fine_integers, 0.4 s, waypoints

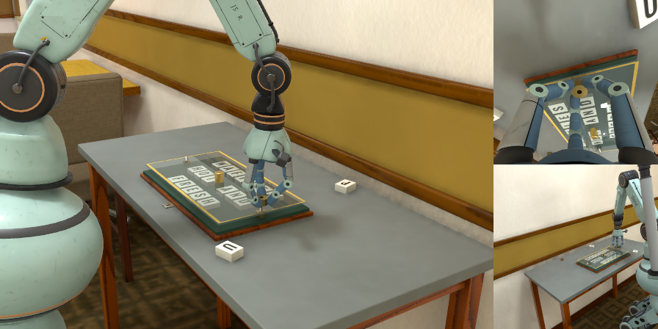R 311 -245 59, -1 4 -100, -51 86 4, 19, tips 0 -11 146, 17 10 146, -19 10 146. Base. Camera -435 -941 498, 66 67 -34, 71 -71 0
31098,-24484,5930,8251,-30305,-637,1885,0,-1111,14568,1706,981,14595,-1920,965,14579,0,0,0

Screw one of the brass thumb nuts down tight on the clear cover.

31072,-24474,5573,8259,-30307,-624,397,-100,-510,14259,703,581,14188,-626,357,13980,3,7,1
